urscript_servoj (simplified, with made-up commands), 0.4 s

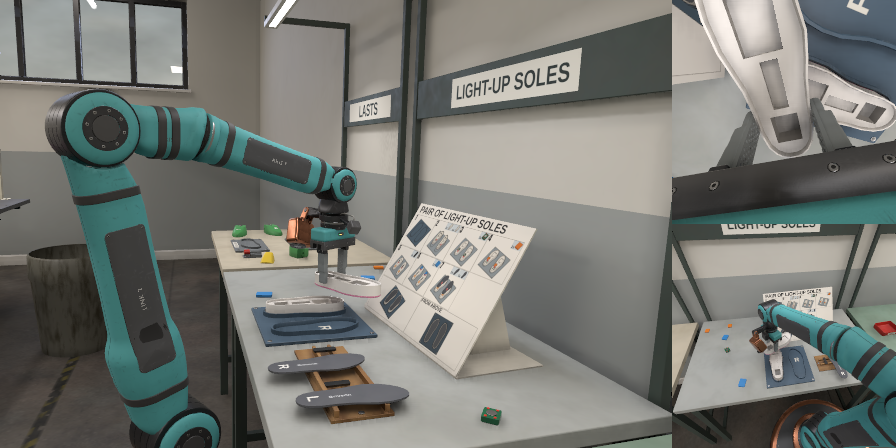R joints -4 -17 123 0 74 -94, 471 30 91, 0 0 -100, -99 -14 0, 54. Camera -291 -914 398, 62 77 -15, 78 -63 2
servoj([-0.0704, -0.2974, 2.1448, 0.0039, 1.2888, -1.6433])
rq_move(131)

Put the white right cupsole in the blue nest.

servoj([0.0245, -0.4464, 2.2459, -0.0046, 1.3446, -2.3062])
rq_move(150)
